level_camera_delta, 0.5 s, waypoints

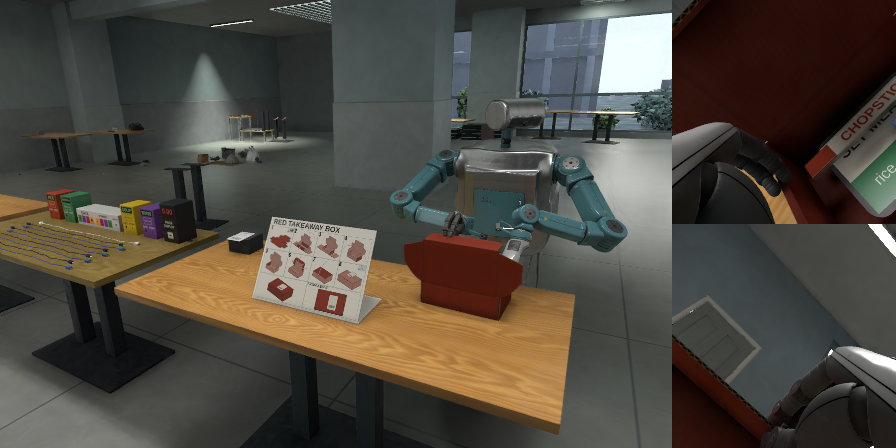R 354 460 1350, -50 37 -79, -20 -93 -31, 0, tips 16 40 124, 21 53 126, 5 54 124. L 539 607 1309, 1 100 2, 57 -2 82, 54, tips 15 -13 124, 21 -84 126, 4 -80 125. Base. Camera 1451, -1 29 96, 100 3 0

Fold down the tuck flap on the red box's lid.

R501514498502500499500t500499500i500501500m500501500 L502508500500500500503t500501501i500500500m500497500 B500500500
